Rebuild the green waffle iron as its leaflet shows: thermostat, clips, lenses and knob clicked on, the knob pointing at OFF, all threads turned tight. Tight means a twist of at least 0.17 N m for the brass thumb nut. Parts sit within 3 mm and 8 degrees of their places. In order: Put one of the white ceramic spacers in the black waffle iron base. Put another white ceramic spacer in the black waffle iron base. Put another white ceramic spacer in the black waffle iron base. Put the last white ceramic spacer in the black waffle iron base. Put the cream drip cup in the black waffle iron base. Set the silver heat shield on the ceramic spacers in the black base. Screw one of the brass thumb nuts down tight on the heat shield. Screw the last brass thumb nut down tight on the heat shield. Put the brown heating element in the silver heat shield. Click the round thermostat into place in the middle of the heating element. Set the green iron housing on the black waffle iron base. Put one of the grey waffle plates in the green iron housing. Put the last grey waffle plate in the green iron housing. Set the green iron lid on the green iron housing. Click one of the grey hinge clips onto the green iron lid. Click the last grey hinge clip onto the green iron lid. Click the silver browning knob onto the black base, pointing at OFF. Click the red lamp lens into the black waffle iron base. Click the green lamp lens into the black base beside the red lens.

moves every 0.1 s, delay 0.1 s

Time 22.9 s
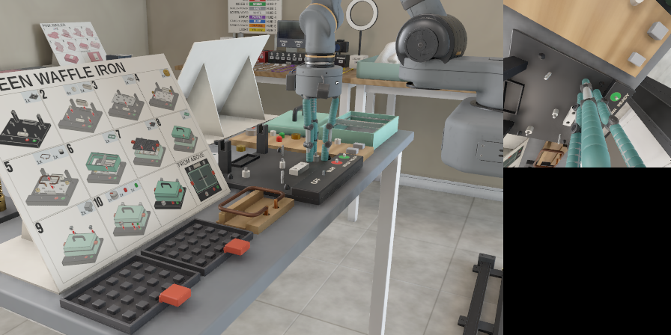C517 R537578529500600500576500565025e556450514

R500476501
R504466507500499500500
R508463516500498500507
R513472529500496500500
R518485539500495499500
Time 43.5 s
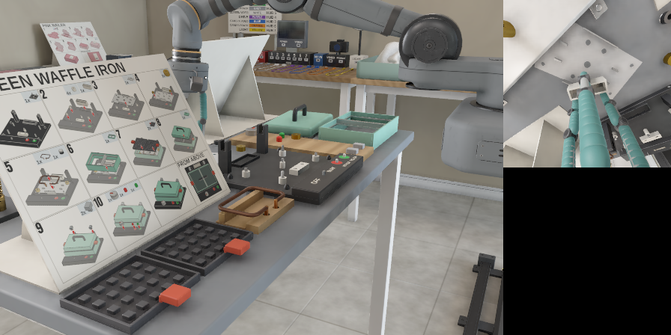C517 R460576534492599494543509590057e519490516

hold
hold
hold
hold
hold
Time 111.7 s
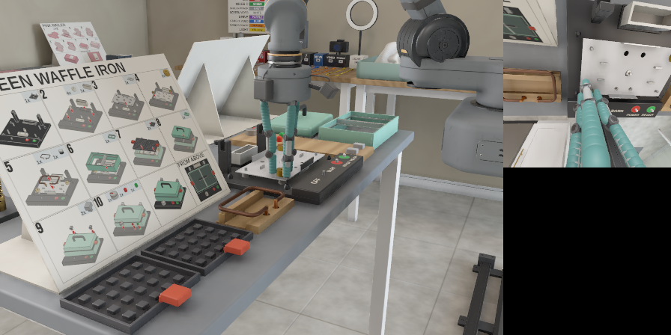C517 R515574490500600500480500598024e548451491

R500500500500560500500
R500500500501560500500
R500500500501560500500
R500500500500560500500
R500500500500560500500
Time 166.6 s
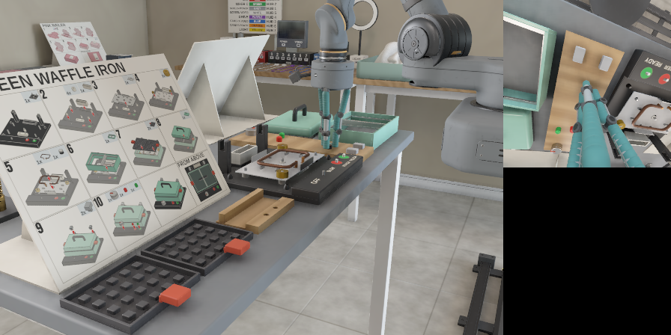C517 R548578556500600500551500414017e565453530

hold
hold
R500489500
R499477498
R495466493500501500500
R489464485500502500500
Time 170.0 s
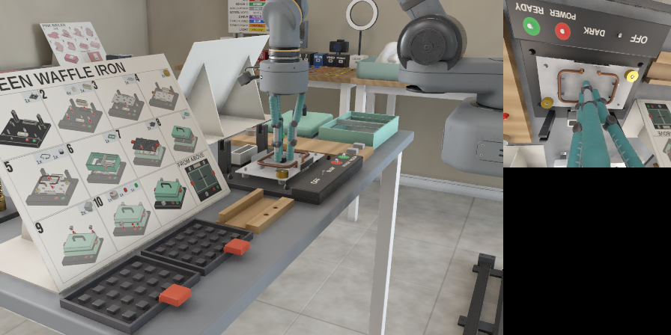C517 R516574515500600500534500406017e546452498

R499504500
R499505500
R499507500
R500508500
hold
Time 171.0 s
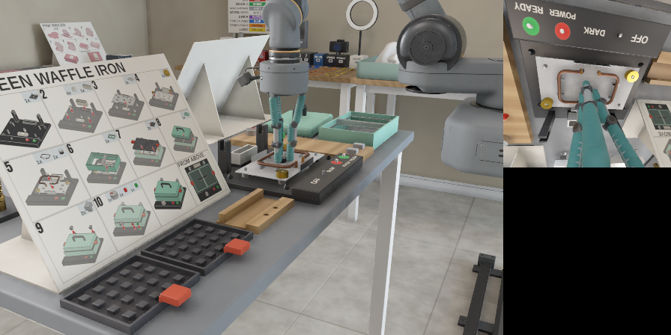C517 R516574515500600500534500406017e546452498

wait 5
R500498500
R500500500500500500510
R500500500500500500509
hold
hold
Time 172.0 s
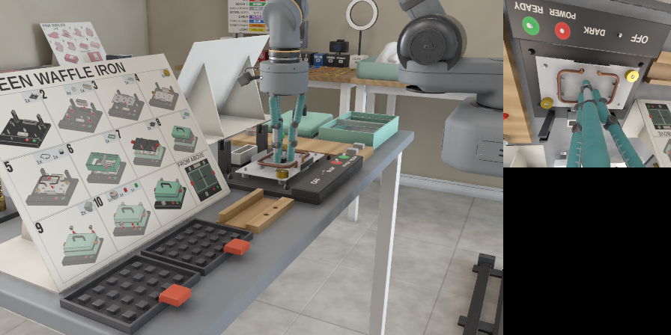C517 R516574515500600500534500406020e546452498

hold
hold
R500487500
R501472501
R505460507500499500500
R511457515499499500506
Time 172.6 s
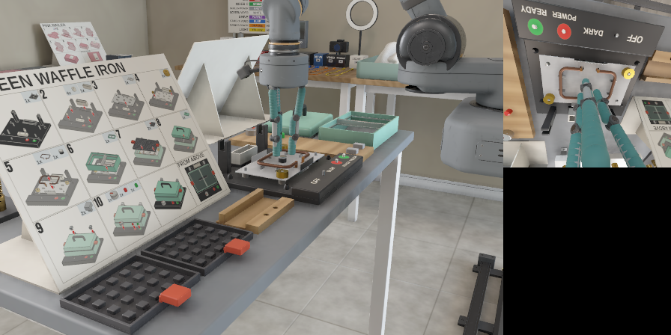C517 R516571515500600500535500406026e550449496

R518464527499499500500
R526477538500498499500e527493517
R530489544500497499500
R532497546
R532500546499498500500
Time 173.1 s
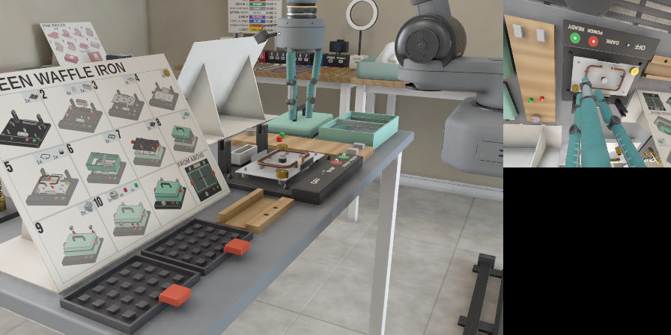C517 R527553530500600500538500407032e566444501

R532500546500497500500
R532500547
R531500546501498499500
R531500546500497499500
R531500546
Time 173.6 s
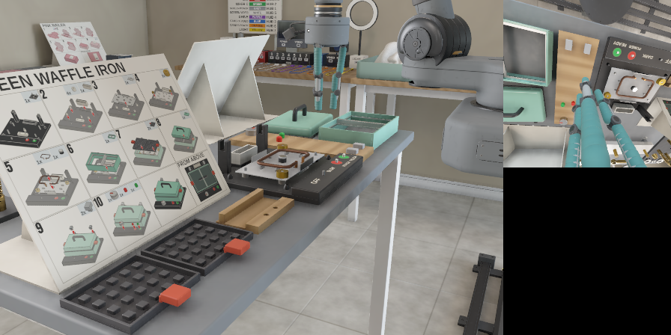C517 R545553555500600499542500409032e573445516

R532500546501498500500
R532500546501498500500
R531500546501498500500
R531500546500497500500
R531500546
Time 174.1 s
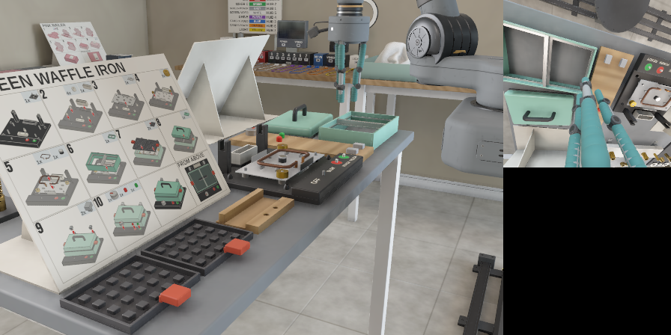C517 R563553579500600499546499411032e581448532

R531502544501498500500
R525512536501498500500
R517521526
R508523513
R502519504
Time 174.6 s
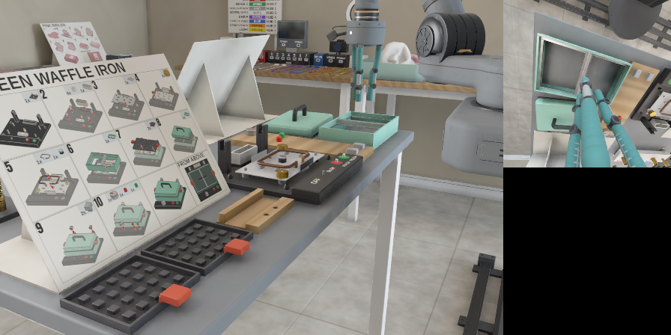C517 R577557599500600498549499413032e588455550

R499511499
hold
hold
hold
R500500500
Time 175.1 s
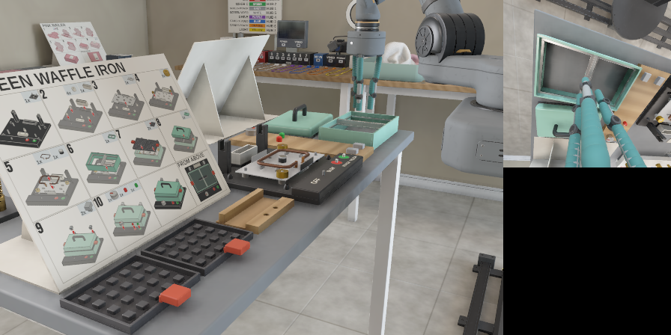C517 R578563600500600499549499413032e588457552

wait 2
R501507501
R502515501501499500500
R501520501
R500520500
R500517500
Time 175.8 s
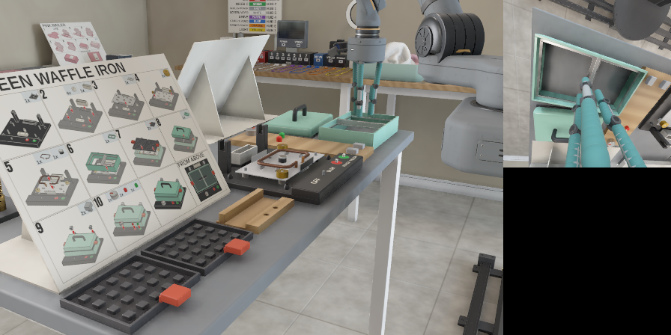C517 R578568601500600500550500413032e587458554

R500514500
R500508500
hold
hold
R500500500500500500476
R500500500
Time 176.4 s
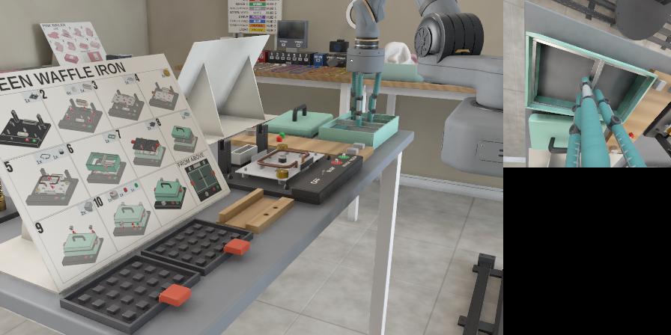C517 R578574601500600500550500413032e587461556

hold
hold
hold
hold
hold
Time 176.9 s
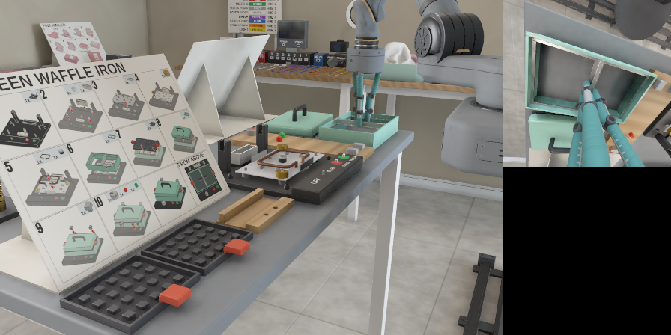C517 R578574601500600500550500413016e587461557

hold
hold
hold
R500486500
R499472499
R495458493
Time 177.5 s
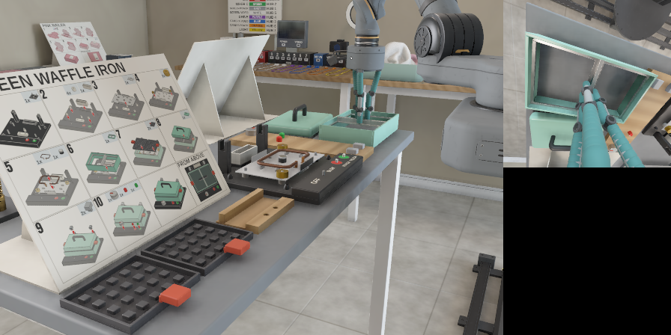C517 R578571601500600500550500413015e587460556

R490454485
R481460473
R474472463
R470486456
R469494454
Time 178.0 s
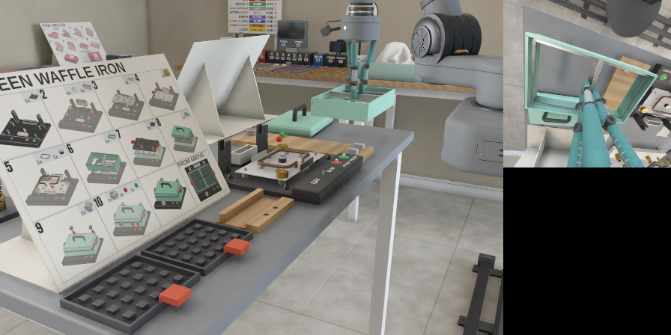C517 R571553590500600501550501413015e585450539

R469498454
R468499454
R468500454
R468499454e490495474
R469499454499499500500e490496475
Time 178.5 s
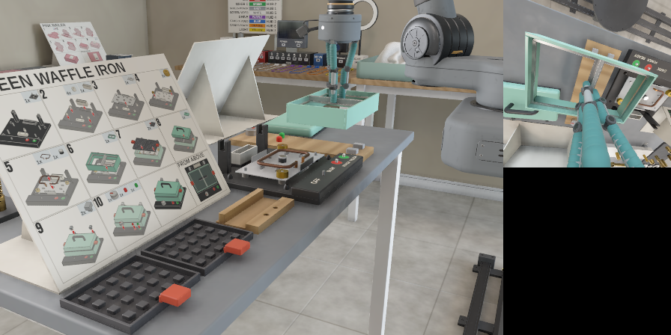C517 R551551564500600501549501413015e577445521

R470499454
R468499454
R468499454
R469499454
R469499455
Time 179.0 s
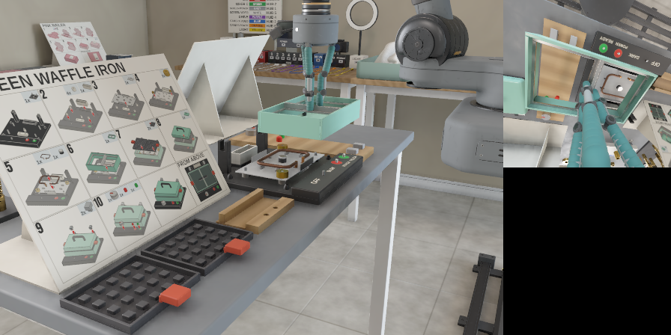C517 R534551539501600500550500413015e570444507

R468499455
R469501456
R476510464
R483520475
R491522488
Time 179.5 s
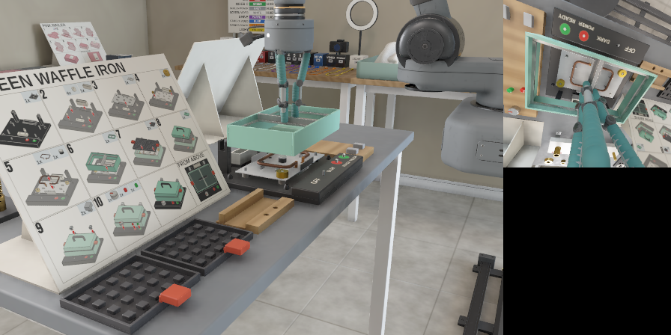C517 R518555518501600501550500413015e561445496

R498518497
R501509500
R501502501
hold
hold
hold
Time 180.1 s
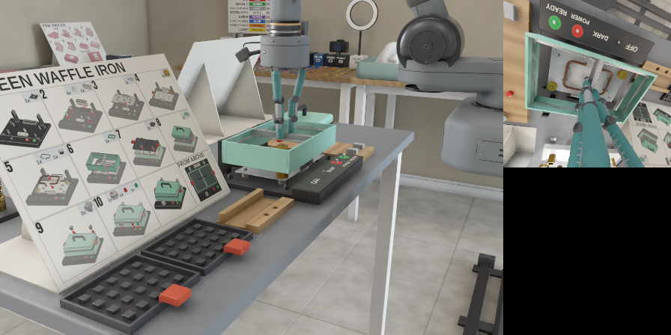C517 R517561516500600500550500414015e555447496

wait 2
R501503499
R501507499
R500509500
R500509500
R500509500
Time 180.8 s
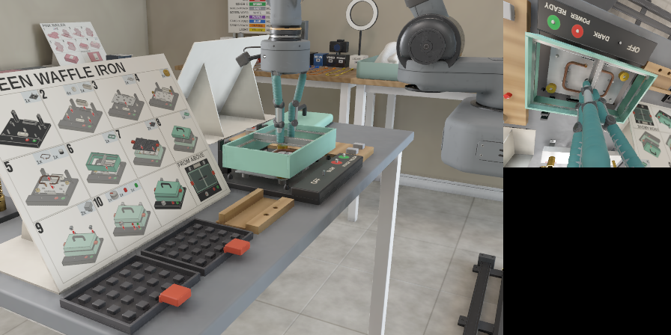C517 R517564516500600500550500414015e554448497

R500509500
R501510500
R501509500
hold
R500500500
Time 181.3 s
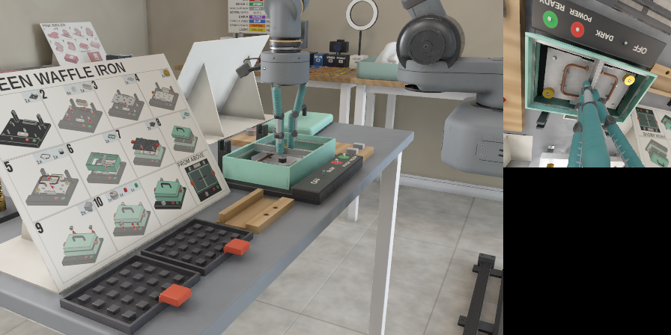C517 R517570516500600500550500414015e550450499

hold
hold
R500501500500500500510
R500501500500500500509
hold
hold
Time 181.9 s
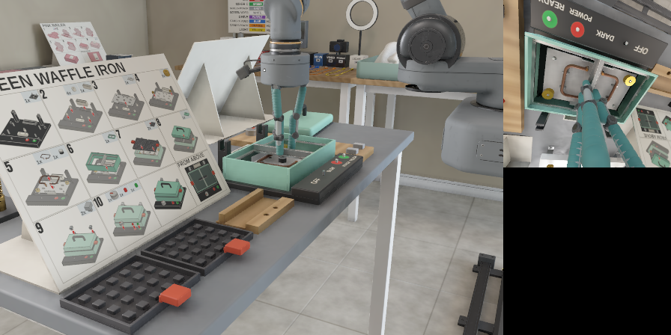C517 R517570516500600500550500413023e550450499

hold
hold
R500487500
R499474497500498500500
R496467487500491500500
R493469475500482500527
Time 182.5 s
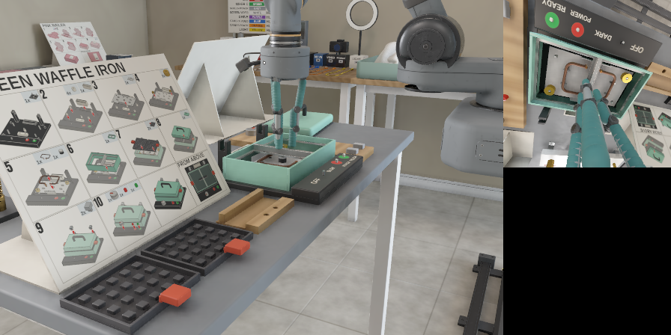C517 R517565516500600500551500414024e553448497

R489481462500473500500
R487493453499467499500
R485499449499465499500
R485500449500464500500
R486500450500464500500
